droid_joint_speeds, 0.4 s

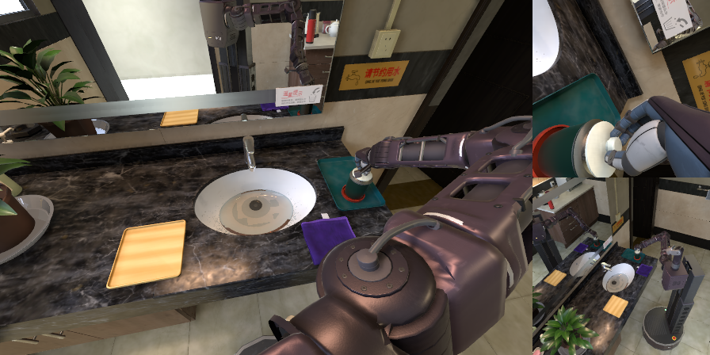R joints 58 110 -100 94 34 -27 60, 242 -662 132, -15 -32 -94, 84 -54 5, 13, tips 13 24 105, 20 50 106, 6 50 105, -9 36 47, -18 35 43. Torso joints 719. Base. Head -44 46. Camera 106 -60 637, 49 -48 -72, -70 -71 0

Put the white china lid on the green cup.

[0.00, 0.00, 0.00, 0.00, 0.00, 0.00, 0.00, 0.77, -0.006, -0.047, 0.011, 0.005, 0.030, 0.008, 0.001, 0.022, 0.008, 0.000, 0.000, 0.000, 0.000, 0.000, 0.000, 0.000, 0.000, 0.000, 0.000, 0.00, 0.00]
